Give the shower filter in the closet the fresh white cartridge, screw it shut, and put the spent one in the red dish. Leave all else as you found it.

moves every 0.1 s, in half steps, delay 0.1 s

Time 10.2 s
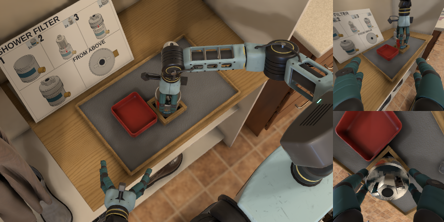C565 R524826415500600500527500596085t519449631i519550631m481551631r481449631e600762411 L492807341510538592599507486112t519566631i519434631m481434631r481566631e532777230

R503500500500644500500
R501500499500644500500
R503498500500644500500
R503498500500644500500e499522487
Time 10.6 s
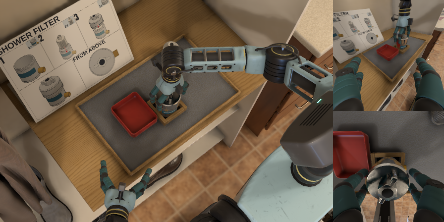C565 R524826415500600500589500545085t519449631i519550631m481551631r481449631e600764410 L492807341510538592599507486112t519566631i519434631m481434631r481566631e532777230

R503500500500642500500
R501500499500644500500
R503500497500644500500
R503498497500644500500
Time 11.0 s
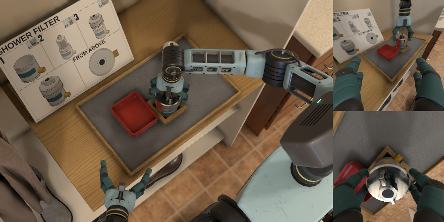C565 R524826415500600500594500465085t519449631i519550631m481551631r481449631e600768407 L492807341510538592599507486112t519566631i519434631m481434631r481566631e532777230

R504498499500644500500
R503498500500640500500
R503500500500628500500
R503500500500610500500t500507500i500493500m500494500r500507500e494518483
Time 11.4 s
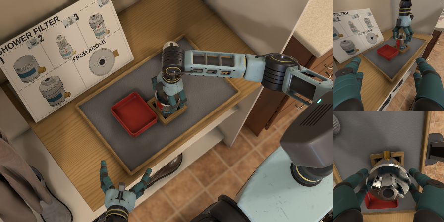C565 R524826415500600500539500408085t519449631i519550631m481551631r481449631e600770405 L492807341510538592599507486112t519566631i519434631m481434631r481566631e532777230

R501500499500574500500t500512500i500488500m500488500r500513500
Rm500488500
Rt500509500i500486500m500486500r500514500
Rt500521498i500466495m500467495r500532495
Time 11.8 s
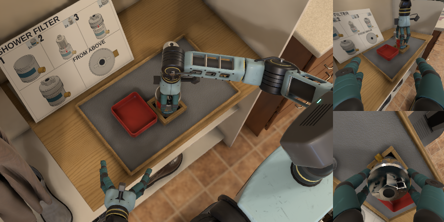C565 R524826415500600501500501400073t519456631i519545631m481546631r481456631e600772404 L492807341510538592599507486112t519566631i519434631m481434631r481566631e532777230

Rt500534493i500448484m500449485r500550485
Rt500536491i500446481m500446482r500553482
Ri500446481
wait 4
R506498500
hold
hold
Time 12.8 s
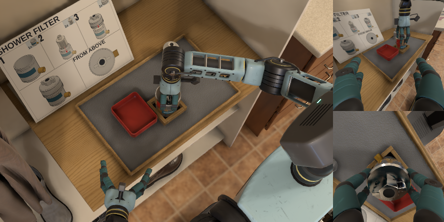C565 R524826415500600500499500400069t520458630i519543631m481544631r481458631e600772404 L491807341510538592599507486112t519566631i519434631m481434631r481566631e532777230

hold
R504498499500470500500
R504498499500436500500
R503498500500396500500
R503498500501370499500
